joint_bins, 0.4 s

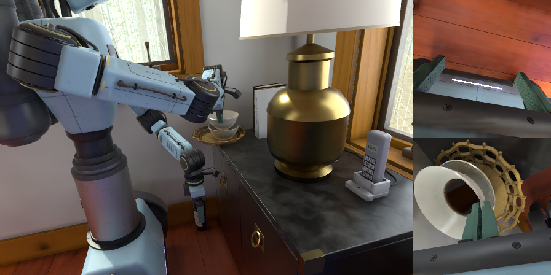R joints 64 -12 -75 65 55 -75 -84, 452 199 644, 16 33 -93, -37 -85 -37, 3. L joints 27 12 -77 79 30 -76 67, 293 19 362, 0 0 -100, 0 -100 0, 110. Torso joints 50. Camera 197 -754 955, 18 91 -36, 97 -23 -8

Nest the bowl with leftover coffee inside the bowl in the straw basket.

122 127 125 121 125 136 124 0 128 128 128 128 128 128 128 255 128
